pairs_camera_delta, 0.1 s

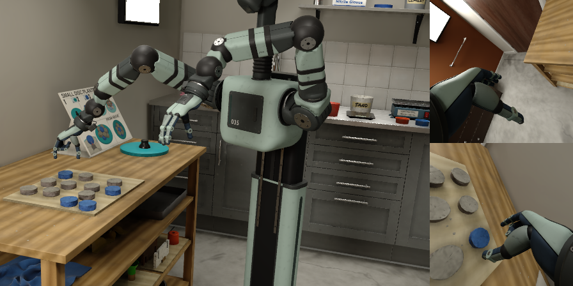R -532 47 1683, -6 97 24, -98 -2 -19, 45, tips 13 0 104, 12 78 105, 5 37 62, -8 33 56. L -100 -14 1218, -6 97 23, 68 -13 73, 81, tips 13 10 103, 18 -89 104, 3 -89 105, -11 -90 102. Base. Camera 549, 6 -97 -23

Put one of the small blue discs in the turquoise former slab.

R: position x=+0 y=+16 z=+0 rotation rx=-0.1 ry=+0.2 rz=-0.8 grip=-1 index index_x=+0 index_y=+0 index_z=+0 middle middle_x=+0 middle_y=+0 middle_z=+1 ring ring_x=+0 ring_y=+0 ring_z=+0 | L: position x=+0 y=+0 z=+0 rotation rx=+0.0 ry=+0.0 rz=+0.1 | base forward=+0 left=+0 turn_left=+0.0
